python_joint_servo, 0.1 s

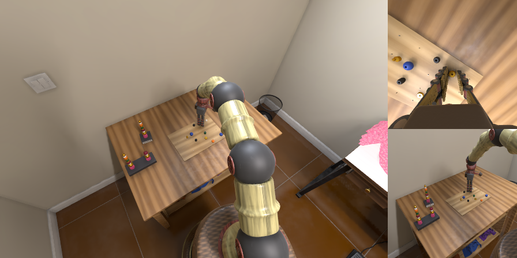R joints 1 53 26 56 0 46 -59, 767 -11 29, 0 0 -100, 85 -53 0, 24. Torso joints 256. Base. Camera 54 178 977, 57 -11 -81, -18 -98 0
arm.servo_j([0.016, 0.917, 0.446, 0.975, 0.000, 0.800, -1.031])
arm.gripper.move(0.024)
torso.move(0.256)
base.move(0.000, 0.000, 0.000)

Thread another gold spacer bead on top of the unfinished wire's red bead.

arm.gripper.move(0.012)
